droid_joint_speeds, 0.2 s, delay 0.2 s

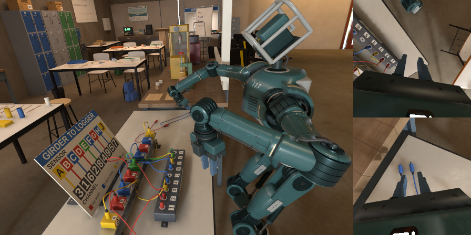R joints 96 44 -126 64 93 -98 -24, 454 -470 62, -47 -41 -78, -66 75 0, 29. L joints 140 89 -124 116 -76 107 -110, 322 406 225, -8 -6 -100, -64 77 0, 29. Torso joints 367. Base. Camera 333 968 672, 14 -90 -42, -99 -12 -6

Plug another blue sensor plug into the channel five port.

[-0.08, 0.20, -0.04, 0.19, -0.13, 0.17, 0.02, 0.74, 0.00, 0.00, 0.00, 0.00, 0.00, 0.00, 0.00, 0.74, 0.000, 0.000, 0.000, 0.00]
